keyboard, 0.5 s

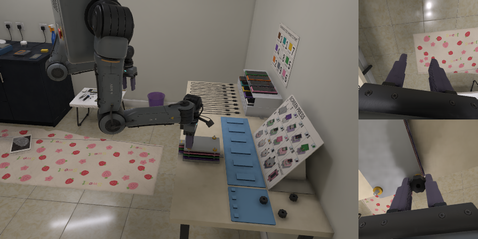R 73 729 1002, 0 100 0, -22 0 -98, 29. L -266 641 1407, 2 100 -1, -93 2 36, 44. Base. Camera 828, 2 52 86, 100 -3 0

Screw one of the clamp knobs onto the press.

R> e63 x6
